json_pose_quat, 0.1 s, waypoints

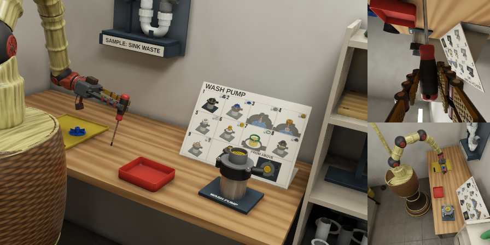R 574 -44 179, -4 -98 -20, 98 0 -18, 32. Base. Camera -635 -738 666, 88 32 -36, 38 -92 11
{"arm": {"position": [0.574, -0.044, 0.179], "rotation": [0.394, 0.505, 0.587, -0.495], "gripper": 0.032}, "base": [0.000, 0.000, 0.000]}

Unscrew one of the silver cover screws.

{"arm": {"position": [0.565, -0.086, 0.184], "rotation": [0.432, 0.541, 0.475, -0.543], "gripper": 0.021}, "base": [0.000, -0.001, 0.000]}
